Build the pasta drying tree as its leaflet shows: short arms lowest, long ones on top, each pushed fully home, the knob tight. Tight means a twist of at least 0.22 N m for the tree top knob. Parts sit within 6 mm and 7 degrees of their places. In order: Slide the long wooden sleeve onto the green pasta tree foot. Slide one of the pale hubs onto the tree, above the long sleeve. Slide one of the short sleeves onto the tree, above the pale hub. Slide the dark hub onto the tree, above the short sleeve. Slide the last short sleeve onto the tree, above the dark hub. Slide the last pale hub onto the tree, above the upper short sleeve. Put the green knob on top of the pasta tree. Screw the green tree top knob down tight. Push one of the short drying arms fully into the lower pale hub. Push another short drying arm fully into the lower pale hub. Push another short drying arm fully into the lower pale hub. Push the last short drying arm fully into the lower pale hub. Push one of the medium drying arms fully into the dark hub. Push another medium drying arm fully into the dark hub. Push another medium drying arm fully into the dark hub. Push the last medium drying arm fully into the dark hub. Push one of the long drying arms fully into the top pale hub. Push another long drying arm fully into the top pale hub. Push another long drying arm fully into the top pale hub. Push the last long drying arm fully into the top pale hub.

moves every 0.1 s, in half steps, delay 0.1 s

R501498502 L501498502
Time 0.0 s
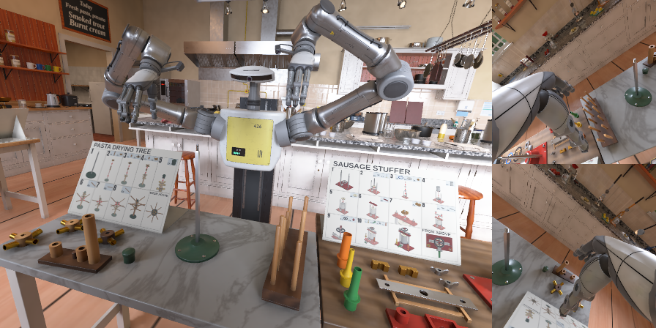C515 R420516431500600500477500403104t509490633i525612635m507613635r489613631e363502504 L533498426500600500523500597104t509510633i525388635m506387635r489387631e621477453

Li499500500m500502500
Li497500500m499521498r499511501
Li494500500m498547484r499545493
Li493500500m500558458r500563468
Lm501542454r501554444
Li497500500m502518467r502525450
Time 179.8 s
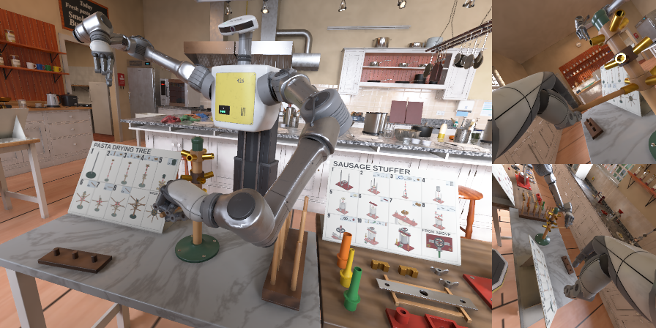C515 R369491478498600503549503413027t514521634i517581636m507547580r489543571e357443582 L455565371439571535565570470000t517460633i517438635m507452568r489454560e550505399

L507500517500502500500t500486495
L506502523t500486495
L507502524t500486495
L507502522t500486495i503514494
L507500517t500487495
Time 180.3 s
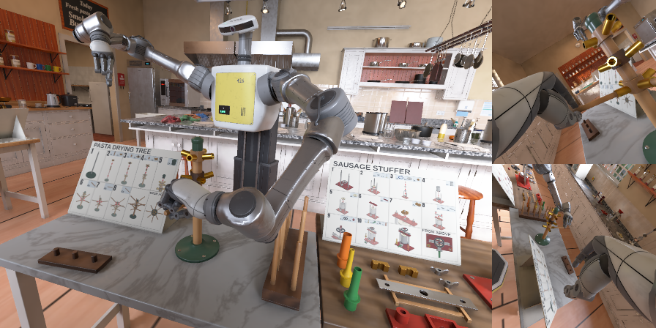C515 R369491478498600503549503413027t514521634i517581636m507547580r489543571e357443582 L456566376440571536565570469000t517460633i517438635m507452568r489454560e553505399

L505500511t500486496
Lt500486495i502514495
Lt500486495
Lt500485495
Lt500486495
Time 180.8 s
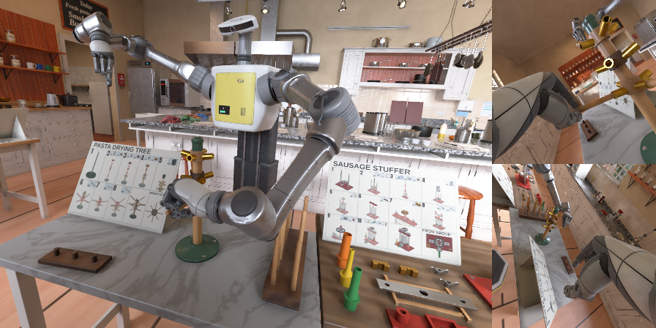C515 R369491478498600503549503413027t514521634i517581636m507547580r489543571e357443582 L457566377440571536565570469000t517460634i518438634m507452568r489454560e555504399

R507498503501500497500t501502500i500496500 Lt500492498i501508498
R516500499499498496500t501506500i500494500 Lt500499500i500501500
R531506496499498491500t502509501 L502502506t500501500i500499500
R552512491499496484500t501504500i500494499 L502504503
R576516487499494477500t501503500i500495500 Lt500501500i500499500
R597522483499492469500t500502499i500496499 L501502502t500501500
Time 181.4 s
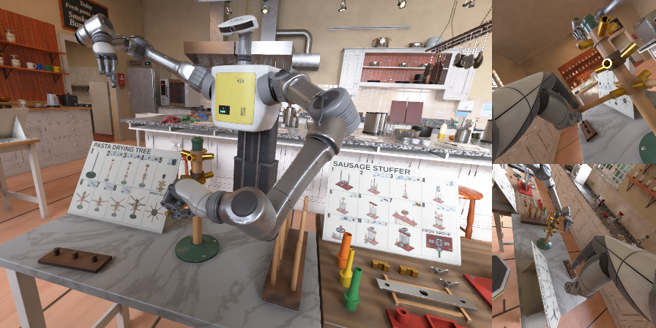C515 R378493476507600502551499414016t515528634i517574635m507547580r489543571e356443580 L457567377440571536565570469002t517462634i518436635m507452568r489454560e555505399

R611526478499490462500t501511497i501489497m500500498r500500498 L500500500t499505500i500496500e490498500
R620528477498490461500t500501500i499499500m500500501r500500501 L502496496t499507500i499493500m500501505r500502505
R622530478496492459500t500504499i500496499m500499500r501500500e484518444 L505490489i499492500r500503507
R622532478496492459500t501512497i502488497m500500498r500501498 L508484483i499496500m500501508r500503507
R622532478498492458500t500498501i500501501m500500501r500500501 L517478479500498500500r500501506
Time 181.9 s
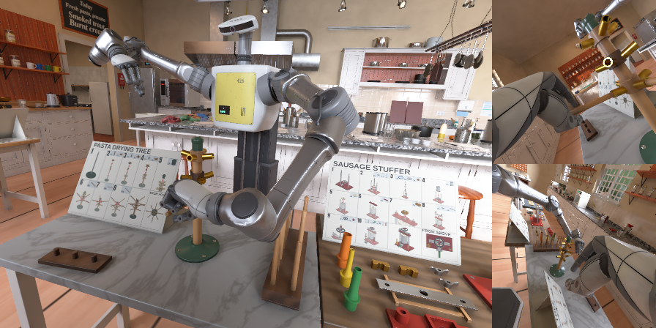C515 R405499471535594503555483418009t516532633i517568635m507547580r489543571e352446571 L457567376440571536565570469011t515468634i517430635m507453572r489456564e554504399

R624532477498492458500i499507502m500500501r500500501 L533474480500494500500m500499504
R623532475496492459500m500500502 L553472486499490498500m500500502r500499503
R623534475498496461500 L575470497499486498500t500501500m500500502
R622536473500500461500 L595470508501482497500m500500502
R621538472503504462500 L613472520502478499500m500500502e613452535
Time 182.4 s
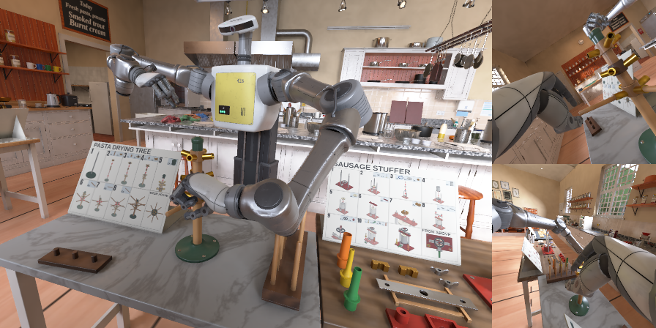C515 R437506464564576507551464422012t515531634i517571635m507547580r489543571e347461551 L467561371438572531567569473013t515469634i517428635m507453578r489456571e564498400

R621540469506508462500 L622472526502476496500m500500502e615444545
R620542467506512462500 L624472530502474496500e612442555
R618542464507514464500 L621472529501474497500
R616542465507514464500 L622472531501476497500
R618542464509514463500 L621472532502478496500
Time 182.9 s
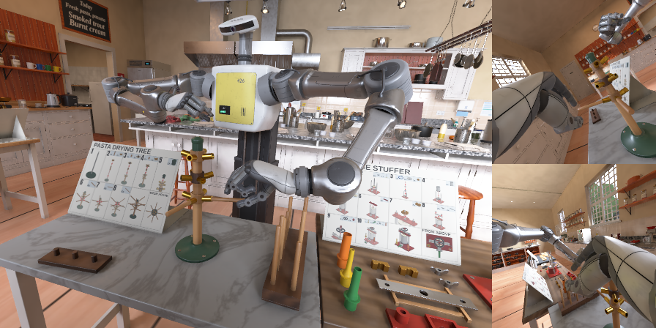C515 R472517454587549506531455417012t515530634i517571635m507547580r489543571e354512524 L501553377435574516574567491013t515470634i517428635m507453580r489456571e600480417

R618542464509514463500 L620472535502478496500
R618542464508514466500 L617470534501478494500
R615546463509514467500 L620468535501478494500
R607554462513514472500 L618468536501478494500
R595564458515516480500 L618470536501478494500
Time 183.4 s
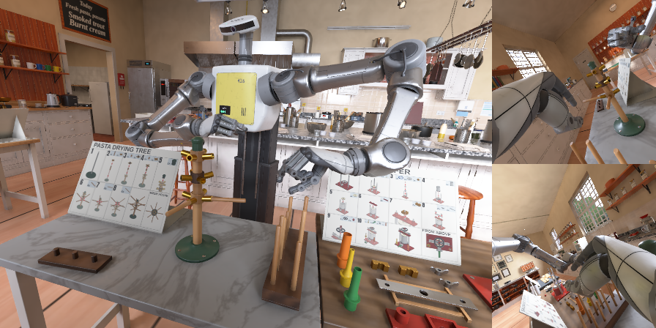C515 R502527443598521500509456410012t515530634i517571635m507547580r489543571e390557519 L533546384436577503577564508013t515470634i517428635m507453580r489456571e616462438

R581576452521516488500 L617470534501478494500
R569588449524516496500 L616470533502478496500
R560596445527514504500e592532496 L616470535502478496500
R554602444529514507500e581520488 L616470535501478494500e509452559
R551602444530514509500e581514484 L617470534501478494500e506458559
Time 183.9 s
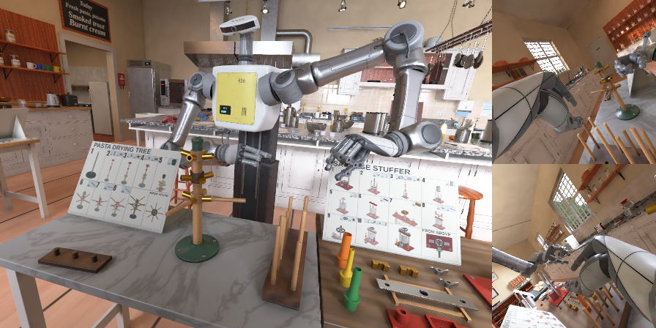C515 R521548430598516492496475403012t515530634i517571635m507547580r489543571e417570519 L564538392440579490576560525013t515470634i517428635m507453580r489456571e620446456

R551600446530516509500e584512485 L618470536501476494500
R547592451526514509500e572502478 L618468539500476493500
R538578460522512507500e554494473 L615468538500474493500
R526558470516508506500e538492474 L613466539500474493500
R517538482511506505500e525494480 L613466539500472493500
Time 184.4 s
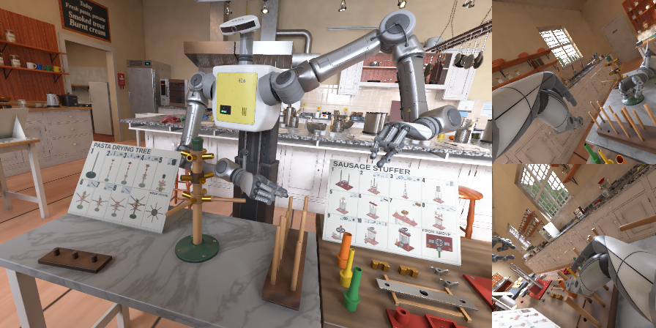C515 R532570417596523486487495401012t515530634i517571635m507547580r489543571e431571515 L592532400447582479572557540013t515470634i517428635m507453580r489456571e619437467

R508520490505504504500 L612466540500472490500
L609468540500472490500
L601472535500476493500e491484508
Re496494491 L585476529499480496500e491490490
L562482521499484496500e492492484
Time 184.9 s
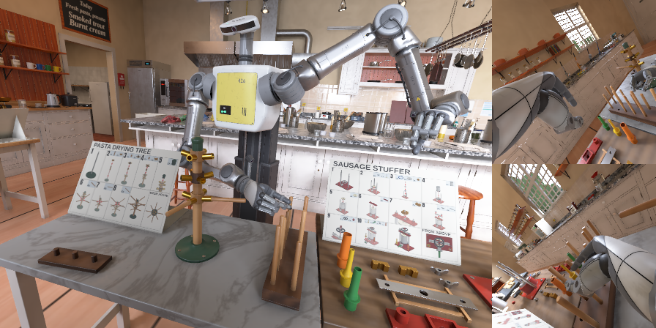C515 R535576414595526485484500401012t515530634i517571635m507547580r489543571e434570513 L621524409460586467564552556013t515470634i517428635m507453580r489456571e617430475

L539488515499488496500e493496486
L521492510501494497500e494500485
R501498504 Le495502482
Re497494492
hold
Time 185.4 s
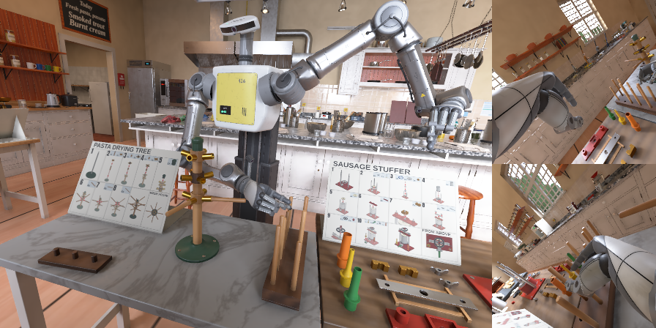C515 R535576414595526485484500401012t515530634i517571635m507547580r489543571e433569512 L631521412465587464560550562013t515470634i517428635m507453580r489456571e615428472

hold
hold
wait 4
R497498502 L498498504
hold
R498496501
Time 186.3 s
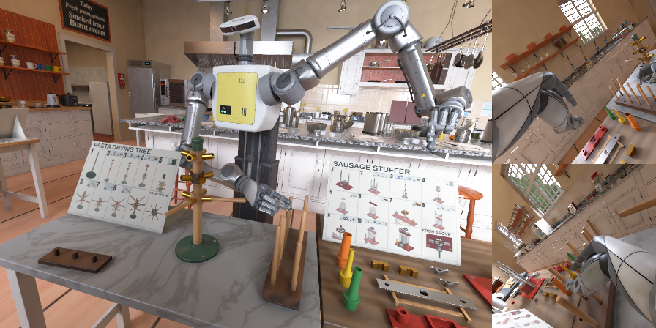C515 R535576414595526485484500401012t515530634i517571635m507547580r489543571e432569512 L631521412465587464560550562013t515470634i517428635m507453580r489456571e615428472

hold
hold
R499504503
R499510503
R498520504e506502501
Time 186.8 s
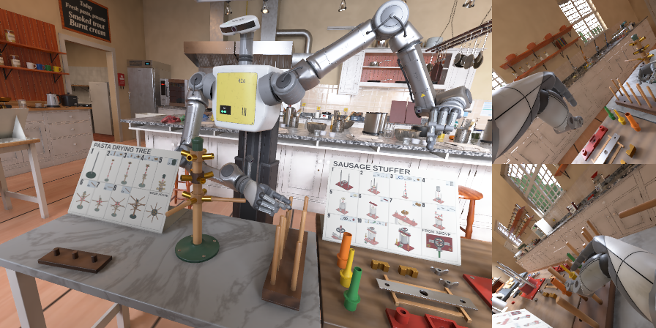C515 R535576414595526485484500401012t515530634i517571635m507547580r489543571e432569512 L631521412465587464560550562013t515470634i517428635m507453580r489456571e615428472

R498528504e508502502
R499534503e514504507
R501534504t500502500i499498500e522506512
R499526503t500504499i500496499e518506509
R499516503t501513497i502488497m500500497r500500498e513504505
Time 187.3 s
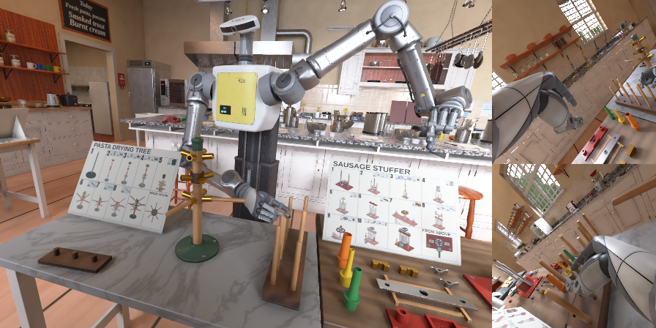C515 R535583414595526485484500401012t515531634i516571635m507547580r489543571e435570514 L631521412465587464560550562013t515470634i517428635m507453580r489456571e615428472

Rt500502500i500498500m499500500r499500500e508502502
R499500503t500507498i501492498m500500498r500500498
Rt499494502i499505502m500500502r500500501
Rt499495501i499505501
hold
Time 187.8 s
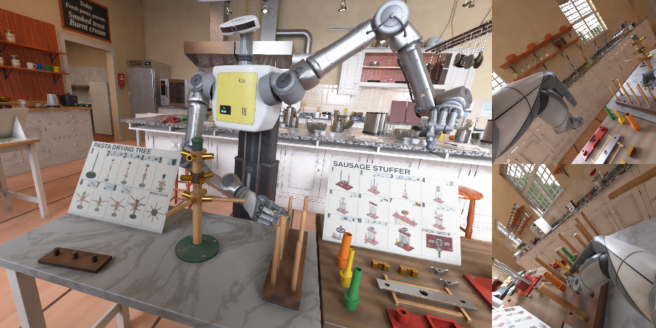C515 R535586414595526485484500401000t517538633i517562634m507547579r489543570e436571515 L631521412465587464560550562013t515470634i517428635m507453580r489456571e615428472

Rt500502500i500498500
Rt501505500i501495500
hold
Rt501504500i501495500
Rt501504500i500495500
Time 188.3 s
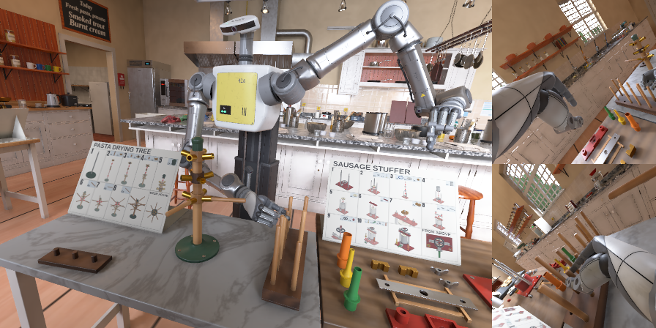C515 R535586414595526485484500401002t516537634i517564636m507547581r489543571e436571515 L631521412465587464560550562013t515470634i517428635m507453580r489456571e615428472

Rt500501499i500498499
Rt501508498i501492497m500500498r500500499
Rt501514495i502486494m500500496r500500497
Rt502517494i503485494
Rt502517494i503484494m500500497r500500497
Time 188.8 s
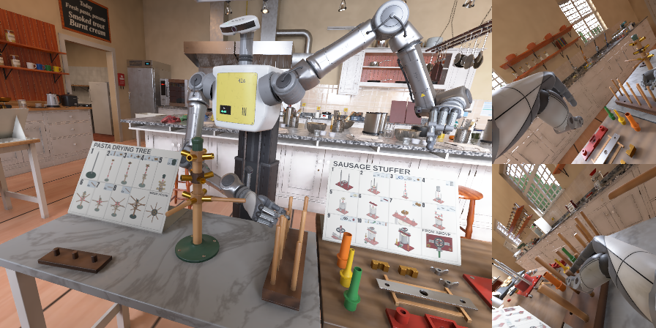C515 R535586414595526485484500401000t517539634i517561635m507547578r489544569e436571515 L631521412465587464560550562013t515470634i517428635m507453580r489456571e615428472

Rt501516494m500500497r500500497
Rt501516495m500500497r500500497
Rt501516495m500500497r500500497
Rt501515495m500500497r500501497
Rt501516495m500500497r500501497
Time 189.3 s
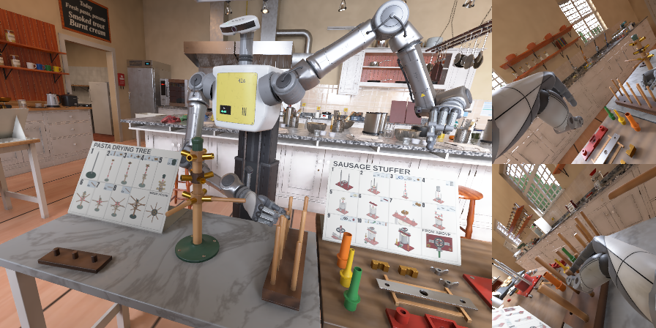C515 R535586414595526485484500401000t517539634i518562635m507547574r489544565e436571515 L631521412465587464560550562013t515470634i517428635m507453580r489456571e615428472

R499496503t501516495m500500497r500501497
R499490503t501516495m500500497r500501498
R499478503t501516494m500500497
R499464503t501516494m500501498r500502499
R496450505t501516494m500501498
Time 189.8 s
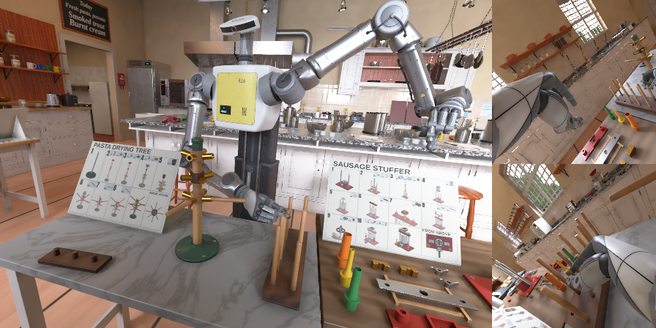C515 R535584414595526485484500401000t517539634i518562635m507547569r489545561e435570514 L631521412465587464560550562013t515470634i517428635m507453580r489456571e615428472

R492440510497498502500t501515495
R485438524489498505500t501515495
R474444544482496510500t501515495
R463454566473496513500t501515494e437500525
R450468587465492519500t501515494e429508548
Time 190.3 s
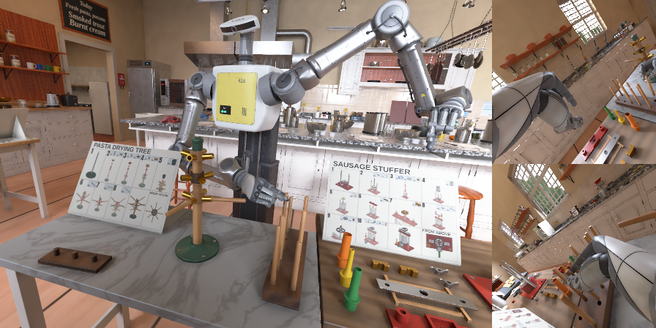C515 R531570419594529484485493401000t517539634i518562635m507548567r489547560e423567510 L631521411465587464560550562013t515470634i517428635m507453580r489456571e615428472

R442480600461488524500t501515495e418504558
R440490604464484529500t501515495
R441498602470478535500t501516495
R445506597478474539500t501516494
R448512595483470543500t501516494e380398455
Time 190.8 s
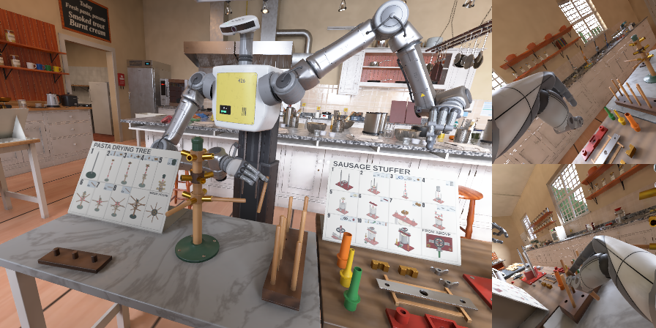C515 R517566443587545482501462407000t517539634i518561635m507548567r489547560e400564521 L631521412465587464560550562013t515470634i517428635m507453580r489456571e615428472

R449514592489468544500t501516494e393376435
R450516587490466546500t501516495e412360424
R451514577491466547500t501516495e437354417
R451508560491466547500t501516495e458346410
R454502536488464547500t502516494
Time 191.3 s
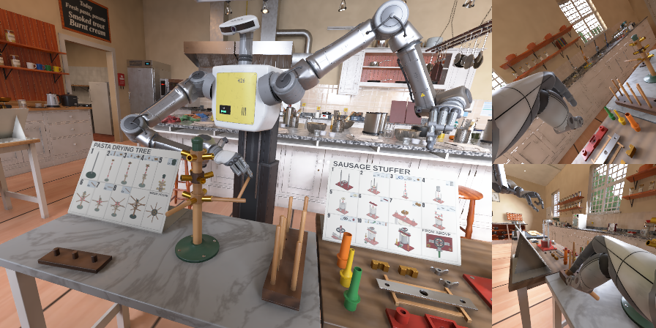C515 R503571466567574495540459418000t517539634i518562635m507548567r489547560e375534507 L631521412465587464560550562013t515470634i517428635m507453580r489456571e615428472

R456492506487464545500t502516494
R457484479485464546500t502516494
R457478461484462544500t502516495
R458474451483462543500t502516495
R461474449485464542500t502516495
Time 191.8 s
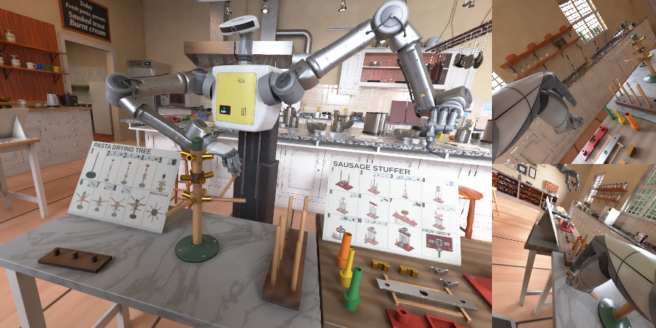C515 R491570466534594500575473440000t517539634i518562635m507548567r489547560e375493485 L631521411465587464560550562013t515470634i517428635m507453580r489456571e615428472

R461474449484466540500t502516494
R464478454486468536500t502516494
R470482462489474529500t502516494
R479486473492482520500t502516494
R486492483495490513500t502516494
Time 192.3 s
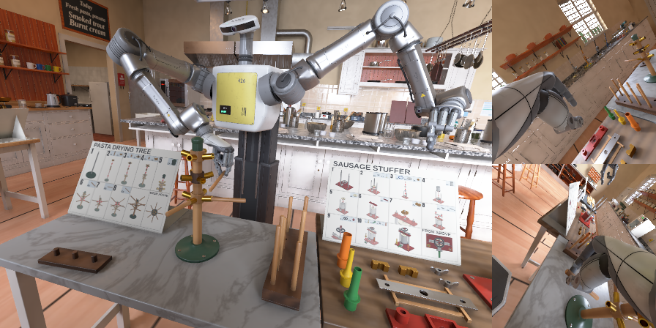C515 R479565452501600491595496469000t517539634i518562635m507548567r489547560e391457476 L631521412465587464560550562013t515470634i517428635m507453580r489456571e615428472

R492496491497494507500t502516494
R496498498t502516495
Rt502516495
Rt502516495
Rt502516494
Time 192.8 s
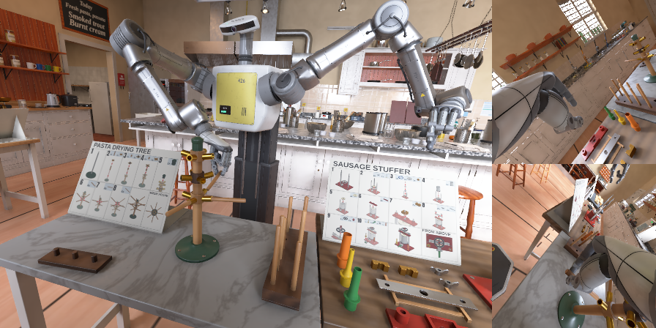C515 R478564450498599490596499472000t517539634i518562635m507548567r489547560e393455476 L631521412465587464560550562013t515470634i517428635m507453580r489456571e615428472

Rt502516494
Rt502516494
Rt502516494
Rt502516494
Rt502516494
Rt502516494
R498498501498502501500t502516495
R499500498498504501500t502516495
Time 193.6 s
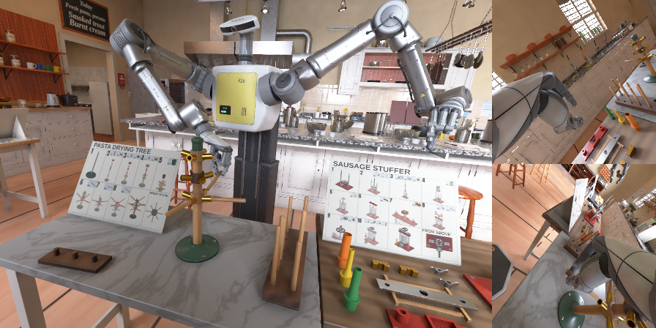C515 R478564450497599490596500472000t517539634i518562635m507548567r489547560e393454475 L631521412465587464560550562013t515470634i517428635m507453580r489456571e615428472

R499500498498506501500t502516495
R498500497498506501500t502516494
R499498498499506503500
R500498500
R501498502498500501500
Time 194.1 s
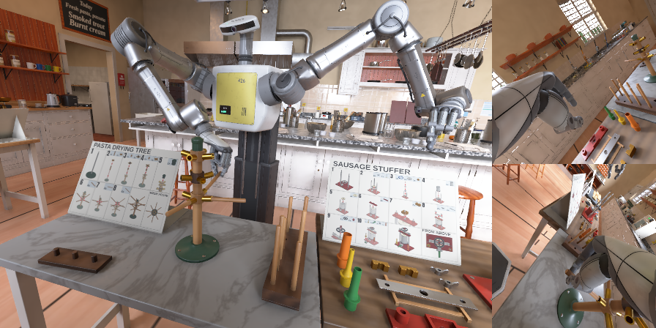C515 R478564449495599489595501468000t517539634i518562635m507548567r489547560e396453475 L631521412465587464560550562013t515470634i517428635m507453580r489456571e615428472

R498498501
hold
hold
hold
hold
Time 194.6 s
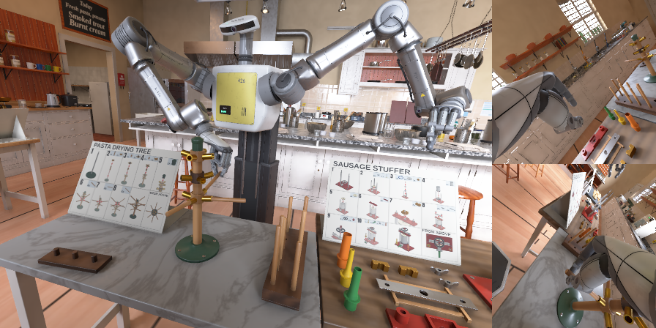C515 R477564448495599489595501468000t517539634i518562635m507548567r489547560e395453475 L631521412465587464560550562013t515470634i517428635m507453580r489456571e615428472

R500498500
R499500498
R498500497
R498500497
R498498497499500498500
hold
